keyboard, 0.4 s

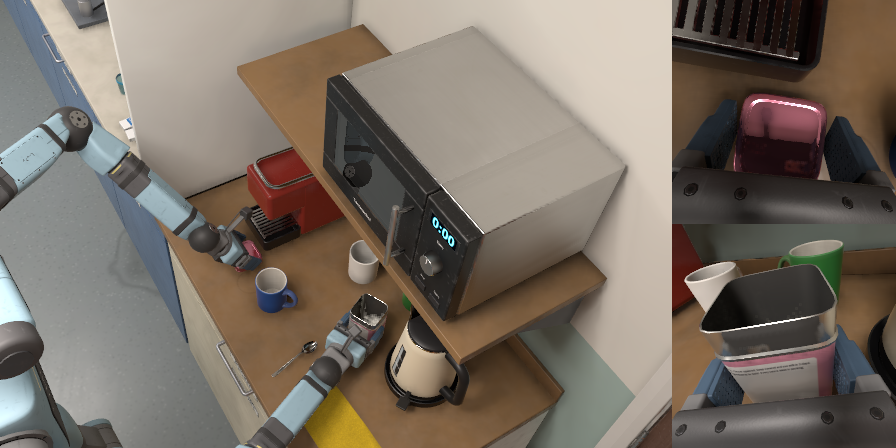R 149 1599 951, 56 9 82, 83 0 -56, 73. L -158 1631 1185, 54 77 33, 52 0 -86, 81. Camera 1658, 4 78 62, 100 -5 0

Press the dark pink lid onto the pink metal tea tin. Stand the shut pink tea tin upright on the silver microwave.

R> a45 r20 s6 i1 q4 x10 L> a9 r61 s12 x10
